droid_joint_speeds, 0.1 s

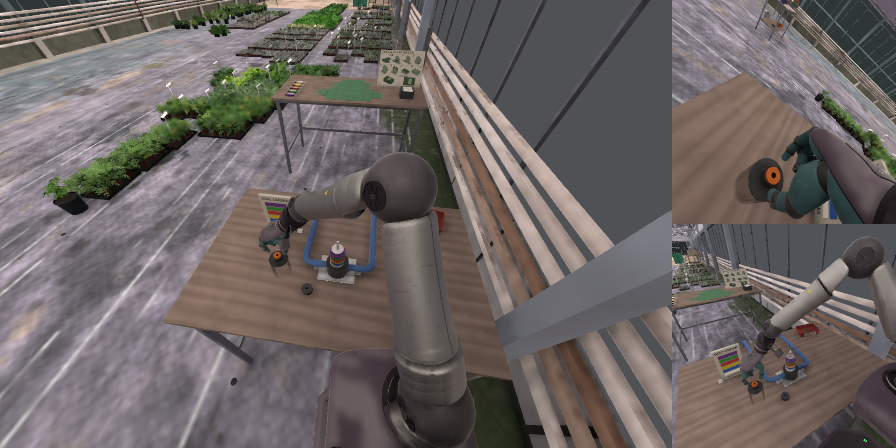R joints -24 40 17 93 -143 -29 99, 442 402 138, 0 0 -100, 6 100 0, 28, tips 15 17 124, 15 76 125, 6 44 74, -10 40 66, -21 39 59. Torso joints 744. Base. Camera 21 162 777, 66 5 -75, 8 -100 0

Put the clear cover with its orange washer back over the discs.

[-0.02, 0.00, -0.01, -0.01, 0.00, 0.00, 0.02, 0.71, 0.000, 0.000, 0.000, 0.000, 0.000, 0.000, 0.000, 0.000, 0.000, 0.000, 0.000, 0.000, 0.000, 0.000, 0.000, 0.000, 0.000, 0.000, 0.00]
